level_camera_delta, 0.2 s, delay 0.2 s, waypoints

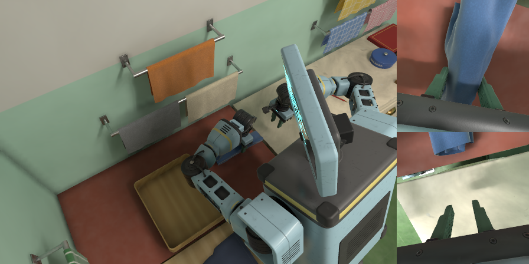R 345 1125 799, -1 100 -1, -53 0 85, 35. L 161 1163 692, 1 100 -1, 54 -2 -84, 50. Base. Camera 1220, -3 83 55, 100 3 0

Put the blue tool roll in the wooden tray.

R500500500501500499500 L482451485500490500498 B500500500
